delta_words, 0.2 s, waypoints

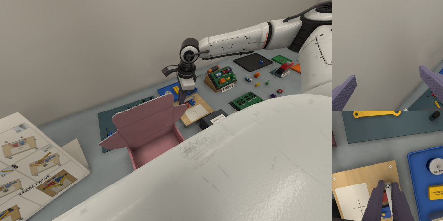R 78 443 381, 0 100 0, -14 -1 99, 15. L -425 -4 68, 11 28 95, 98 13 -15, 128. Base. Head -30 54. Camera 510, 0 81 58, 100 0 0

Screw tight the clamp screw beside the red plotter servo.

R right 1 ccw 51 L right 0 B500500500
